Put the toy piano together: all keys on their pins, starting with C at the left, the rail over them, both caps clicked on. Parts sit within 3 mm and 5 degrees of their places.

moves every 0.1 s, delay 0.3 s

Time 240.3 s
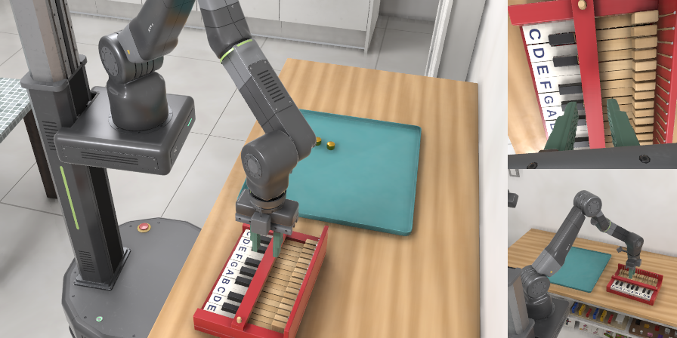C539 R506717460500600500593500465032e474594515

R518499550501501500500
R519499550
R519499551500501499500
R519499551500502499500
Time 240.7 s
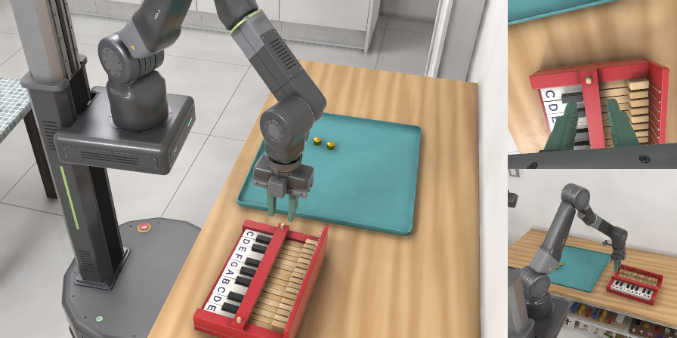C539 R513716479499600500593500463032e477588528

R518500551
R519500550501501500500
R518502550
R518506550500501500500
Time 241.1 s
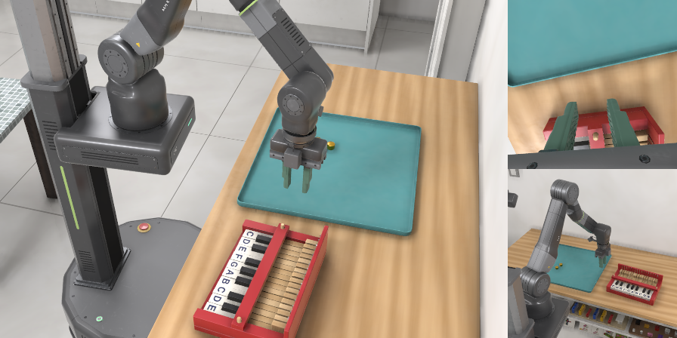C539 R522716501500600500592500461032e480585541

R518510549500502500500
R518513549
R518514548501501499500
R518515548501501499500
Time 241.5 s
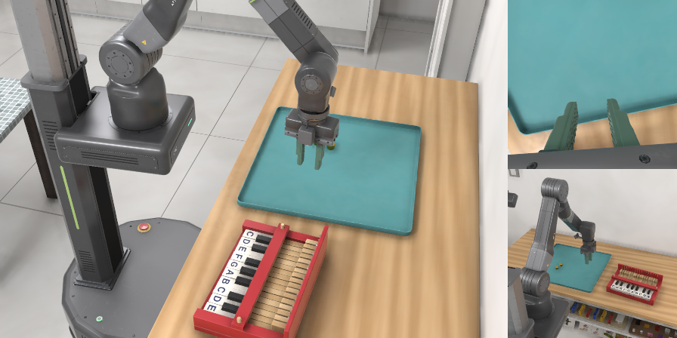C539 R532720526499600500591500459032e485586553

R517515548500501500500
R518514548500502500500
R517511546
R516508543
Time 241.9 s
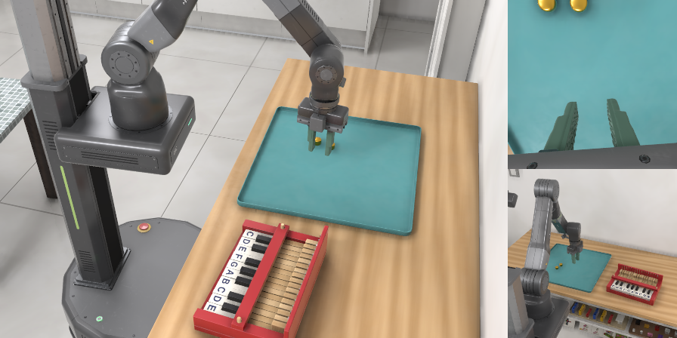C539 R539726544500600500590500457032e493590564

R513505535501501499500
R509502525
R504500513
hold
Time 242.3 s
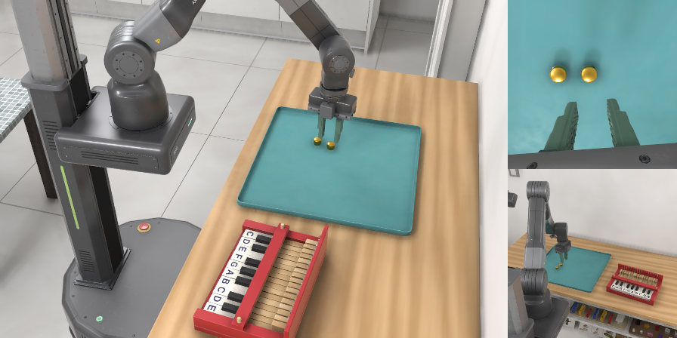C539 R547730563500600500590500456032e497594576

R500499500500500500500
hold
hold
hold
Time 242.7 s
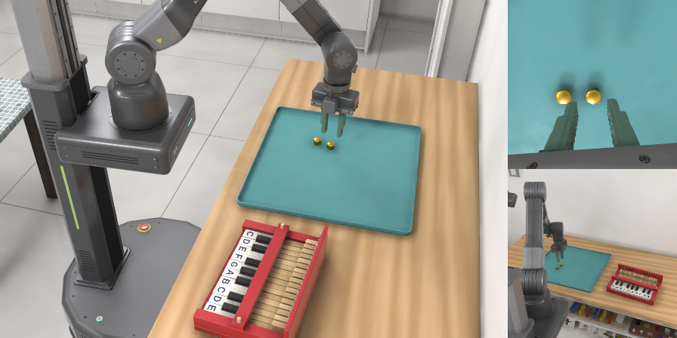C539 R548730566500600500589500455032e498594578

hold
hold
R498499498
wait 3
R500512499
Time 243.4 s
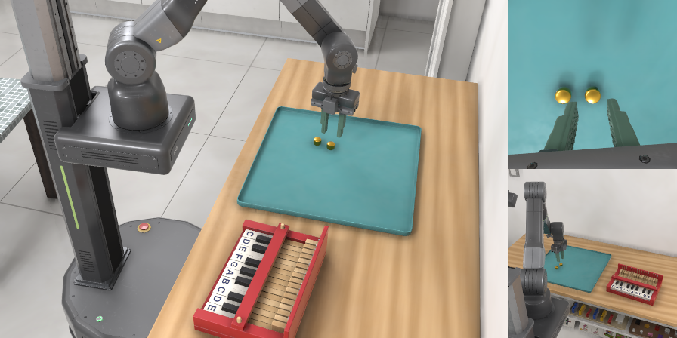C539 R548730566500600500589500455032e498594577

R500524499
R499525499
R499518500
R499509500
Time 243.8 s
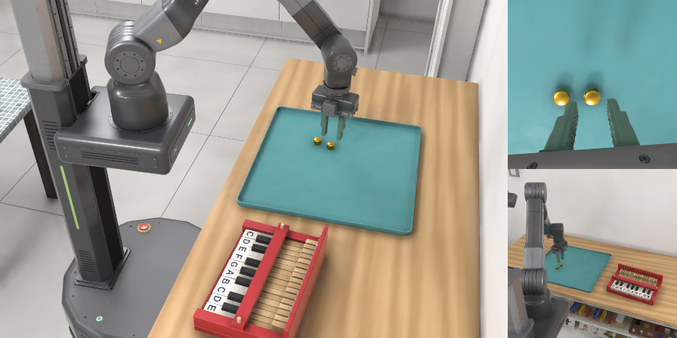C539 R548736566500600500589500455032e501598578

hold
hold
R499499499500500500468
hold
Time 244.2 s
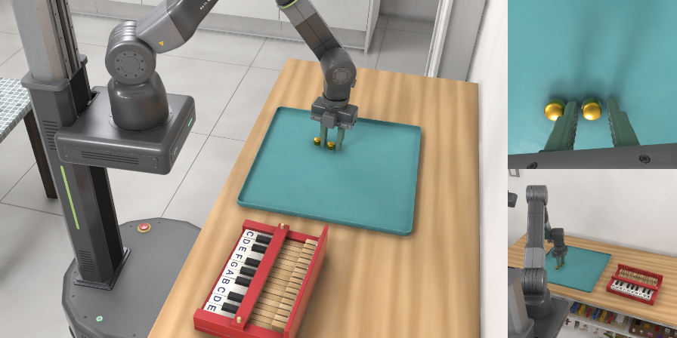C539 R548741566500600500589500455032e504601578

hold
hold
hold
hold
R499497500
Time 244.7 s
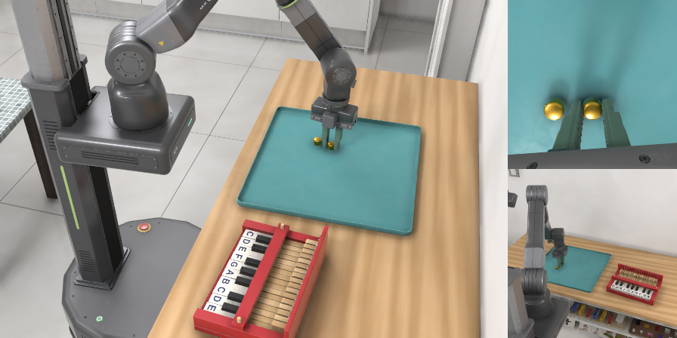C539 R548741566500600500589500455020e504601578

R499488500
R499477500
R498465498
R496456494500499500500
R491458481
R486466468500499500500
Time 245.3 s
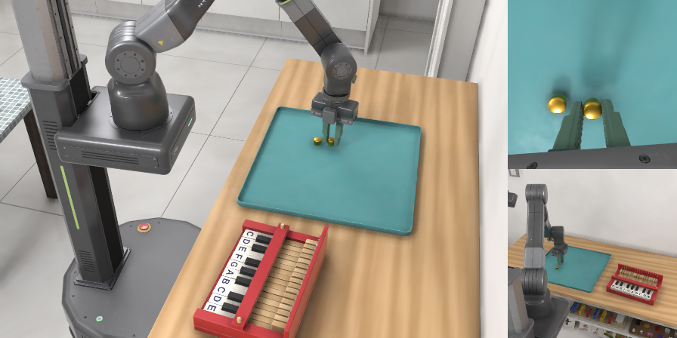C539 R548734566500600500589500455020e498595577

R483478458500498500500
R481488453500498500500
R480495451500498500500
R479498451
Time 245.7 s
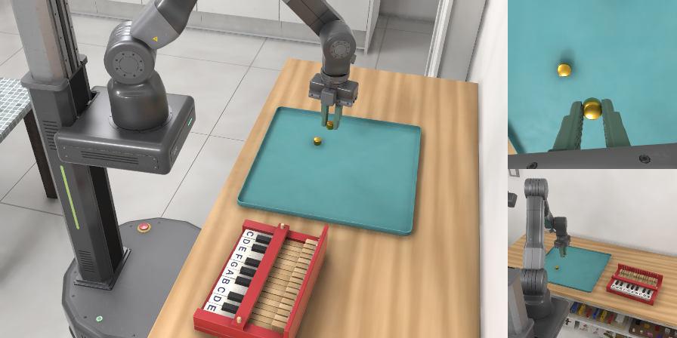C539 R544717556500600500590500457020e487585569

R479499451499499500500
R479499452499498500500
R480500452
R480501451500498500500
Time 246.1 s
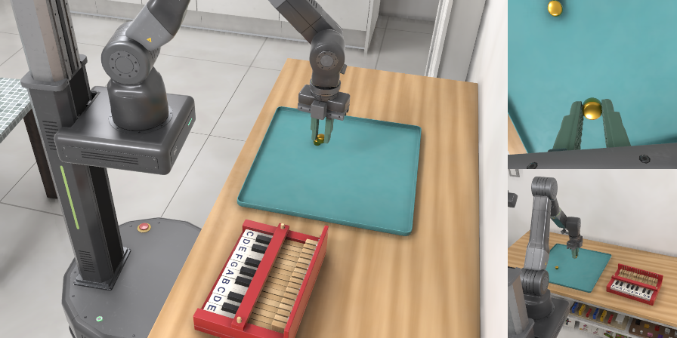C539 R535716534500600501591500459020e483583558

R480503451
R480504452499498501500
R479504452
R480503452499499500500
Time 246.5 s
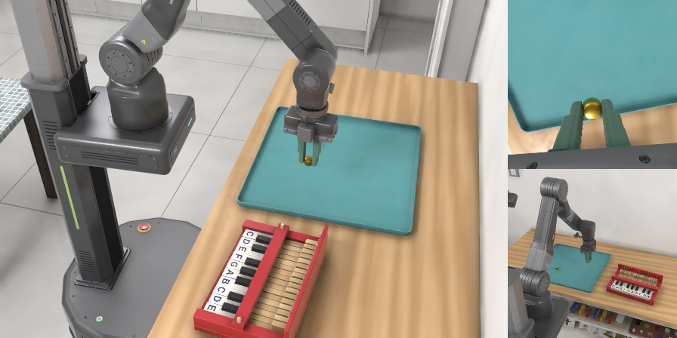C539 R526716512501600501592500462020e481584545

R481502455500498500500
R482502459
R486501469499499500500
R491500479
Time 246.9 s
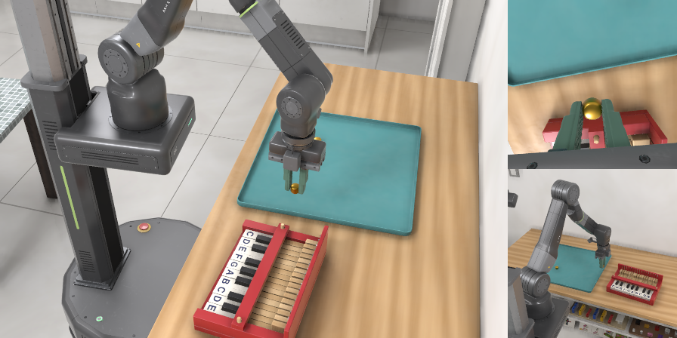C539 R517718491500600501593500464020e479587533

R495499490
hold
hold
hold
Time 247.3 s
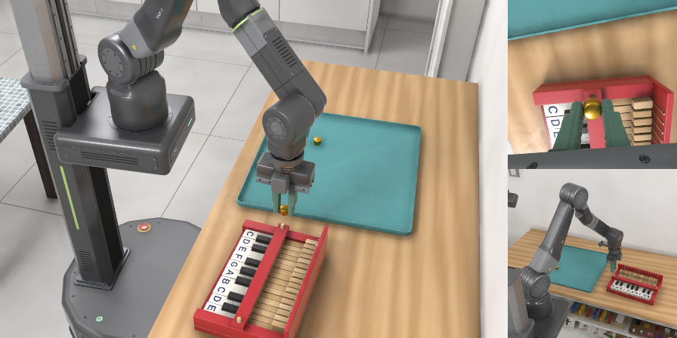C539 R512719478500600500594500466020e477589526

R500499501
hold
hold
hold
hold
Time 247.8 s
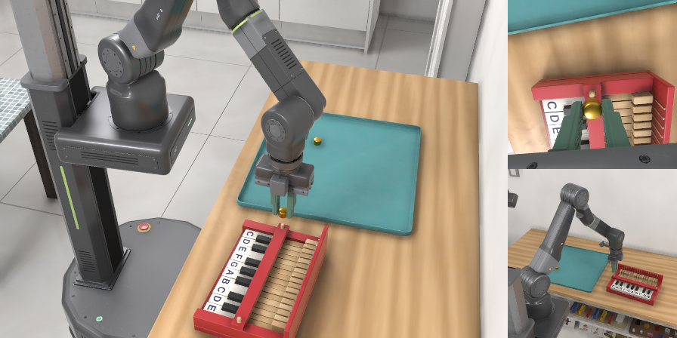C539 R512719478500600500594500466020e477589526

hold
R499499502
R499499503
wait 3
R499500501
R499502501
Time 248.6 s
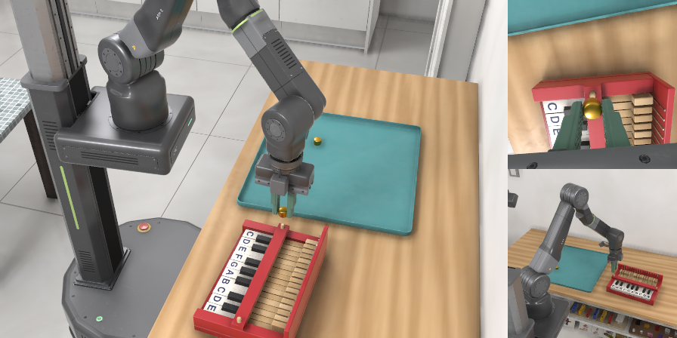C539 R512719478500600500594500466020e477589527

R499504501
R499505500
R499505500
R499504501
R499504501
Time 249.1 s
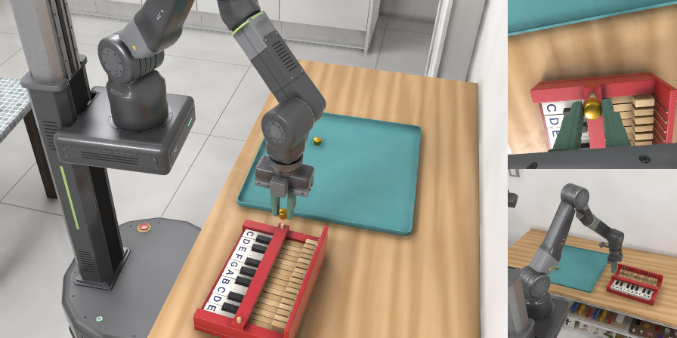C539 R512721478500600500594500466020e478590526

R499505501
R499505501
R499504501
R499504501
